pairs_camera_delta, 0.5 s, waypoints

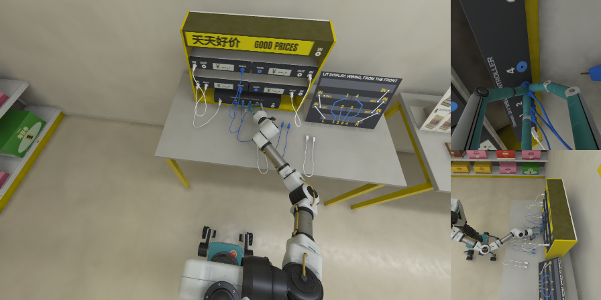R 161 -282 1166, -23 -61 76, -62 69 36, 4, tips 0 -1 196, 10 7 198, -9 8 198. Base. Camera 960, 0 -46 -89

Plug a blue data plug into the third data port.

position x=+0 y=+5 z=-3 rotation rx=+0.1 ry=-0.2 rz=+0.2 grip=+6 thumb thumb_x=+0 thumb_y=-4 thumb_z=+0 index index_x=+3 index_y=+2 index_z=+0 middle middle_x=-3 middle_y=+2 middle_z=+0 | base forward=+0 left=+0 turn_left=+0.0
